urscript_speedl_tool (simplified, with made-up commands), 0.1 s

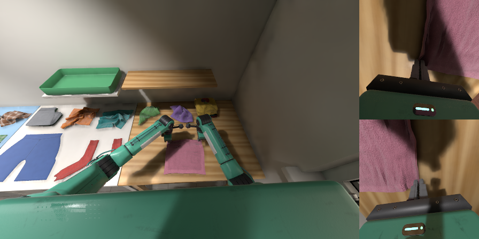R 142 771 426, -1 100 -5, -5 5 100, 3. L -76 775 417, 1 100 -5, 5 -5 -100, 3. Base. Head -3 52. Camera 792, 0 78 62, 100 0 0

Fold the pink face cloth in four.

right: speedl(in_tool([0.000, 0.000, 0.000, 0.00, 0.00, 0.00]), a=5)
right: rq_move(251)
left: speedl(in_tool([0.000, 0.000, 0.000, 0.00, 0.00, 0.00]), a=5)
left: rq_move(254)
set_base([0.000, 0.000, 0.00])
set_head([0.00, 0.00])
